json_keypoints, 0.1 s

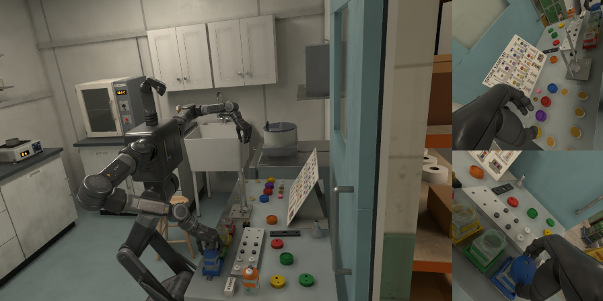R 338 -369 92, 0 1 -100, 98 20 0, 47, tips 14 15 124, 24 77 125, 6 76 125, -10 42 56, -22 42 51. L 350 415 303, 0 0 -100, -77 64 0, 27, tips 15 -26 125, 24 -67 125, 6 -68 125, -10 -40 66, -21 -39 60. Base. Camera 720 -1376 867, -25 92 -32, 97 23 -10
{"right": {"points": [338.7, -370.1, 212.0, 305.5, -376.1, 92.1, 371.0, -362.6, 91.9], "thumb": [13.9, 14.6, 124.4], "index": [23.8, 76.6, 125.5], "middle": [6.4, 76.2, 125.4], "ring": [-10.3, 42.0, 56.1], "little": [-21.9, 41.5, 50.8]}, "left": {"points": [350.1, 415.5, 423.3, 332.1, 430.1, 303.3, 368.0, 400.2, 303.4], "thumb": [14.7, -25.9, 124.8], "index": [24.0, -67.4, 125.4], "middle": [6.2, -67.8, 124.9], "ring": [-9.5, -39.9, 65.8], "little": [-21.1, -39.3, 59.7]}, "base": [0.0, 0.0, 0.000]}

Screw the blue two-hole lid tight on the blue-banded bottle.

{"right": {"points": [338.8, -370.8, 211.7, 312.8, -366.4, 91.8, 364.4, -373.5, 91.6], "thumb": [17.8, 47.2, 116.4], "index": [22.0, 59.9, 122.3], "middle": [5.8, 60.4, 121.1], "ring": [-10.6, 42.4, 56.0], "little": [-21.4, 41.1, 51.0]}, "left": {"points": [350.1, 415.6, 423.4, 331.9, 430.2, 303.4, 368.0, 400.1, 303.5], "thumb": [14.8, -25.9, 124.8], "middle": [6.2, -67.9, 124.9], "ring": [-9.6, -39.8, 65.7], "little": [-20.9, -39.4, 59.8]}, "base": [-0.1, -0.1, 0.000]}
